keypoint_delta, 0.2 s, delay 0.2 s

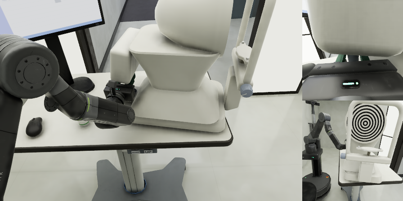R -123 463 745, 25 -14 96, 97 0 -25, 38. Camera 627, -4 63 78, 100 6 0

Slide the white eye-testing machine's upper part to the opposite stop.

R499499494481501505520501495
